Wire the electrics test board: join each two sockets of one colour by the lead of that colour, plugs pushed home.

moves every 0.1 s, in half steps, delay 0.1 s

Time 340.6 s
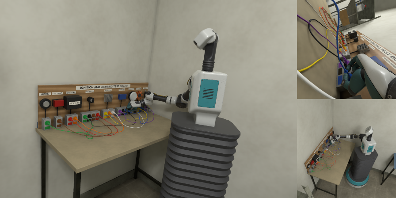C513 R467626659434574514439458433002t518535606i518558607m507545564r490542557l479541552e581582633

Rt502524484l500501499
hold
hold
R495496507501496502500
R492496509503490503500
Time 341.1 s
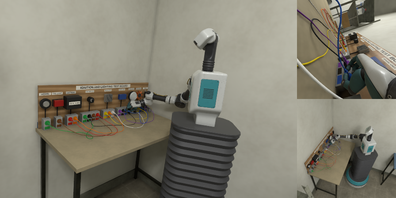C513 R467626660432572513442458430002t519535607i519558607m507545563r489543556l478542551e578581633

R489496512505488503500
R487496513505490503500
R486496509504492505500
R488496507503492503500
hold
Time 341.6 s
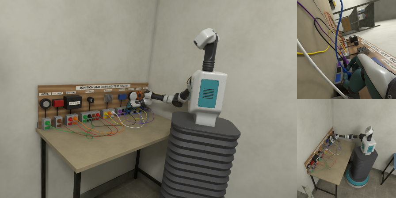C513 R465626662429569509450458424002t520535607i518558607m507545563r489543556l478542551e571580633

hold
hold
hold
R499498498
R499496498t501518489i504483490
Rt500506497i501494497
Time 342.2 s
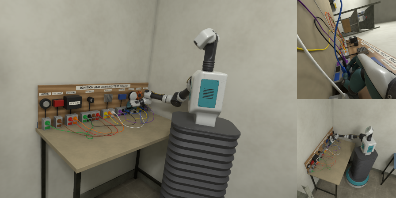C513 R465625663428569508451459423001t519536606i518558607m507545563r489543556l478542551e570579633

Rt500499500i500501500
Rt500496500i500503500
Rt500495500i499504500
Rm500500501
Ri500502500m500499505r500498504l500499501
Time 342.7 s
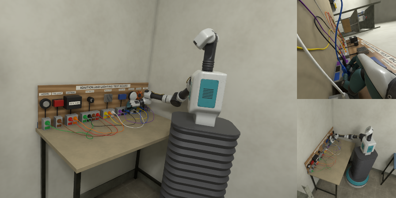C513 R464625663429569508451459423005t519533606i518560607m507545563r489543556l478542551e570579633

Rt499499500m500498507r500499504l501498505
R503496495m500499507r500500505l500498504
R508496491497504497500m500500506r500499505l501499506
R511498485495506494500r500500503
R514500483492508491500r500500502l501499504
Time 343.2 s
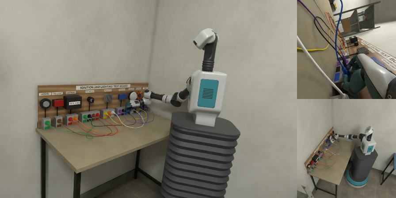C513 R465625662430571508450459424007t518531606i518563607m507544572r490541563l478540557e573580633

R513500481492508491500m500500501r500500502l500500502
R513498481492508491500l500500501
R512498480492508491500
R513500481492508491500r500499501
R512500483494508492500
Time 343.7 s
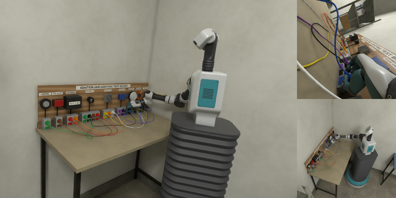C513 R468626658436576508442458430007t518531606i518563607m507544574r490541565l478539559e578581634

R508498488
R503496495499502498500
hold
hold
hold
